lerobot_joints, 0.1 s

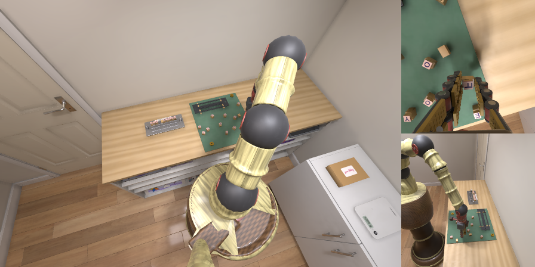R joints 59 35 33 84 -1 28 -19, 330 -508 78, 0 0 -100, -64 -77 0, 21. Torso joints 402. Base. Camera 27 141 1016, 38 -30 -88, -62 -79 0
{"j1.pos": 59.3, "j2.pos": 34.9, "j3.pos": 32.9, "j4.pos": 83.8, "j5.pos": -0.5, "j6.pos": 28.0, "j7.pos": -19.3, "grip.pos": 16, "t1.pos": 401.9, "forward.pos": 0.0, "left.pos": 0.0, "turn_left.pos": 0.0}

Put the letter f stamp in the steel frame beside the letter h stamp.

{"j1.pos": 53.8, "j2.pos": 30.7, "j3.pos": 33.8, "j4.pos": 87.7, "j5.pos": -1.6, "j6.pos": 27.4, "j7.pos": -23.4, "grip.pos": 13, "t1.pos": 401.9, "forward.pos": 0.0, "left.pos": 0.0, "turn_left.pos": 0.0}
